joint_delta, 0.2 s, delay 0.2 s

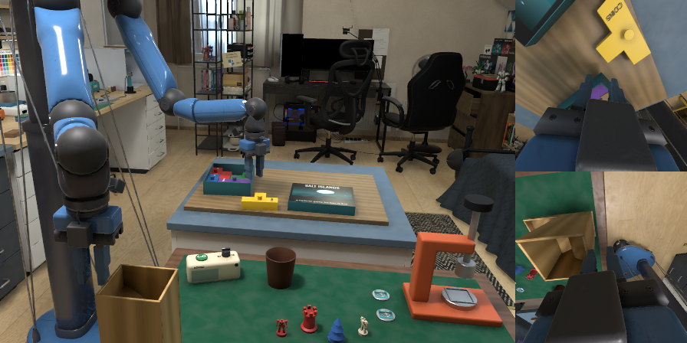R joints 59 38 62 -1 -103 27, 364 -703 180, -4 2 -100, -100 -7 3, 22. L joints -17 24 74 0 -98 -31, 553 67 104, 0 0 -100, -75 -66 0, 32. Torso joints 776. Base. Camera 702 -1304 592, -9 94 -33, 99 11 2

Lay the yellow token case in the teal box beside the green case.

R498506484503513502502 L442588355499557263500 B500500500
